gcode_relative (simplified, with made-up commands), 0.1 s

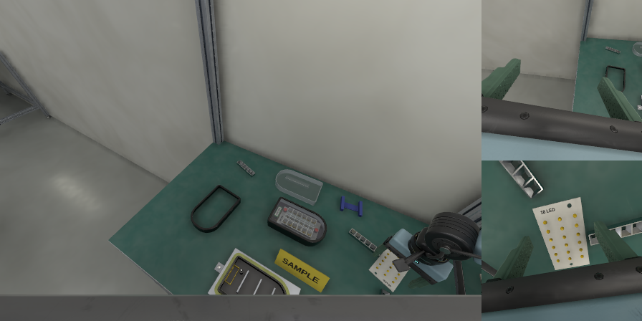R 293 -423 40, 0 0 -100, 80 60 1, 88. L 403 447 496, 78 -29 -55, -48 -84 -24, 110. Base. Head 0 46. Camera 113 0 650, 70 0 -72, 0 -100 0

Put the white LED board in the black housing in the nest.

T1 G91 G1 X0.0 Y-0.4 Z-8.9
